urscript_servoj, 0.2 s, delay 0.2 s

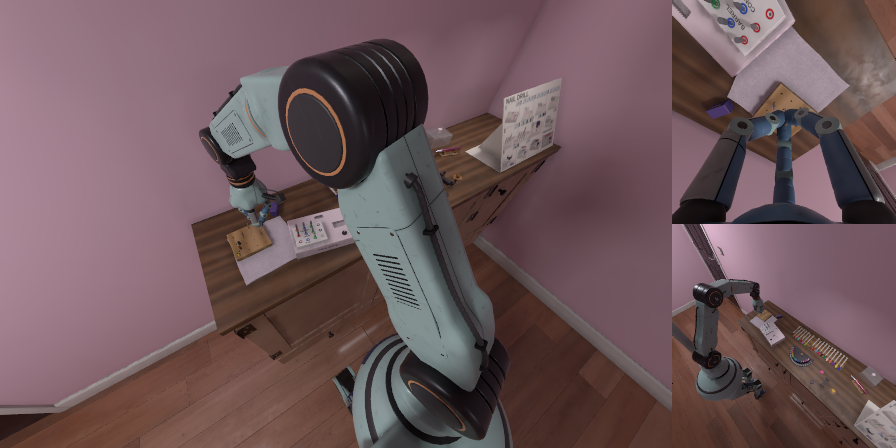R joints -16 25 91 -2 57 -84, 502 145 145, 1 0 -100, -20 98 0, 0, tips 0 -5 146, 7 4 146, -7 4 146. Torso joints 290. Base. Head -31 52. Camera 36 171 645, 53 -32 -78, -52 -85 0
servoj([-0.2810, 0.4307, 1.5826, -0.0368, 1.0033, -1.4690])
rq_move(255)
set_thumb([0.000, -0.005, 0.146])
set_index([0.007, 0.004, 0.146])
set_middle([-0.007, 0.004, 0.146])
set_torso([0.290])
set_base([0.000, 0.000, 0.0000])
set_head([-0.5483, 0.8994])

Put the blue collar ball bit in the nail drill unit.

servoj([-0.1276, 0.2577, 1.8788, -0.0239, 0.8827, -1.7772])
set_thumb([0.000, 0.002, 0.142])
set_index([-0.004, -0.002, 0.140])
set_middle([0.003, -0.001, 0.140])
set_base([0.000, 0.000, -0.0001])
